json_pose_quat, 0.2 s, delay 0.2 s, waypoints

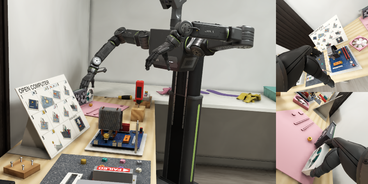R 327 -466 93, 0 -1 -100, 90 44 -1, 81, tips 13 -7 103, 19 93 101, 5 92 105, -11 101 98, -26 93 82. L 494 293 351, 0 0 -100, -87 50 0, 81, tips 13 10 103, 18 -89 104, 3 -90 105, -11 -90 102, -24 -88 86. Base. Camera 1488 1208 513, -68 -71 -20, -73 68 6
{"right": {"position": [0.327, -0.466, 0.093], "rotation": [0.000, -0.530, -0.848, 0.003], "gripper": 0.081, "thumb": [0.013, -0.007, 0.103], "index": [0.019, 0.093, 0.101], "middle": [0.005, 0.092, 0.105], "ring": [-0.011, 0.101, 0.098], "little": [-0.026, 0.093, 0.082]}, "left": {"position": [0.494, 0.293, 0.351], "rotation": [0.000, -0.500, 0.866, -0.001], "gripper": 0.081, "thumb": [0.013, 0.010, 0.103], "index": [0.018, -0.089, 0.104], "middle": [0.003, -0.090, 0.105], "ring": [-0.011, -0.090, 0.102], "little": [-0.024, -0.088, 0.086]}, "base": [0.000, 0.000, 0.000]}

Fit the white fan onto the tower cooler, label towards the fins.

{"right": {"position": [0.329, -0.460, 0.153], "rotation": [0.000, -0.526, -0.850, -0.003], "gripper": 0.072, "thumb": [0.013, 0.038, 0.099], "index": [0.017, 0.059, 0.106], "middle": [0.005, 0.067, 0.105], "little": [-0.026, 0.094, 0.081]}, "left": {"position": [0.494, 0.294, 0.351], "rotation": [0.002, -0.502, 0.865, -0.003]}, "base": [0.000, -0.001, 0.000]}
